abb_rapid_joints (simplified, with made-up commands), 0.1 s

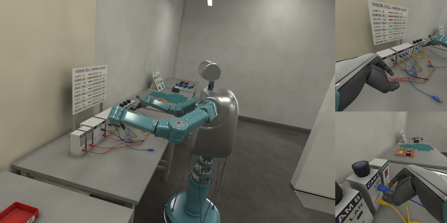R joints 51 10 -23 69 -24 -81 118, 700 -315 97, 67 0 -74, 1 -100 0, 17, tips 15 24 124, 15 69 125, 6 43 73. L joints 71 68 -51 66 125 -78 -13, 517 402 232, -23 -63 -74, -94 34 0, 12, tips 15 -28 125, 15 -66 125, 6 -44 74. Torso joints 297. Base. Camera 98 1359 694, 17 -94 -31, -97 -22 14
T_ROB_R: MoveAbsJ [51.1,10.3,-22.8,68.9,-24.1,-81.5,118.4], v10, fine, tool0;
T_ROB_R: g_MoveTo 16.9;
T_ROB_R: Set_thumb [15.0,24.4,124.5];
T_ROB_R: Set_index [15.4,69.3,125.2];
T_ROB_R: Set_middle [5.9,43.4,73.0];
T_ROB_L: MoveAbsJ [71.3,68.1,-51.2,66.2,125.0,-78.0,-13.2], v10, fine, tool0;
T_ROB_L: g_MoveTo 12.3;
T_ROB_L: Set_thumb [15.2,-27.6,124.6];
T_ROB_L: Set_index [15.0,-66.2,125.1];
T_ROB_L: Set_middle [6.4,-43.7,74.1];
Set_torso [296.8];
Set_base [0.0,0.0,0.0];

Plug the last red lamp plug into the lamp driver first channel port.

T_ROB_R: g_MoveTo 15.9;
T_ROB_R: Set_thumb [15.0,24.9,124.7];
T_ROB_R: Set_index [14.6,69.3,125.4];
T_ROB_R: Set_middle [5.8,43.3,73.6];
T_ROB_L: g_MoveTo 12.2;
T_ROB_L: Set_thumb [15.3,-27.6,124.6];
T_ROB_L: Set_index [15.2,-65.9,125.0];
T_ROB_L: Set_middle [6.3,-44.2,73.5];
